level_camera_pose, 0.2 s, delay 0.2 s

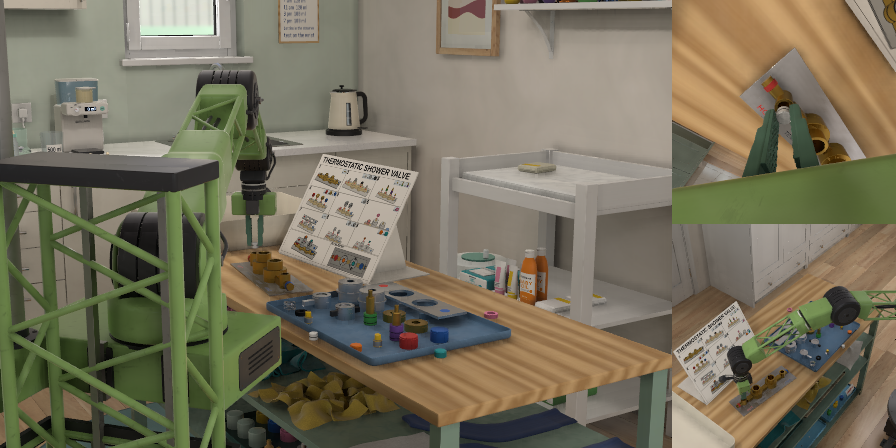R -211 571 2502, 0 100 0, 100 0 -4, 16. Base. Camera 628, 0 20 98, 100 0 0
R447643875500600500600500496016 B500500500

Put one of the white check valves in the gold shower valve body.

R448644875500600500600500496009
